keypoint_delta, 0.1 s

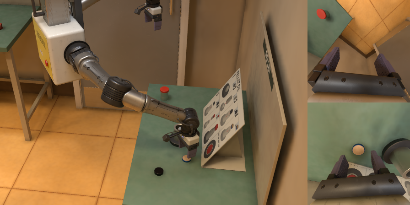R 159 1259 1329, 0 100 1, -46 -1 89, 61. L 5 985 2000, 0 100 0, -46 0 89, 94. Camera 2168, 1 60 80, 100 -1 0

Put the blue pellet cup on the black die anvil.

R500515500501500498501500498 L500500500
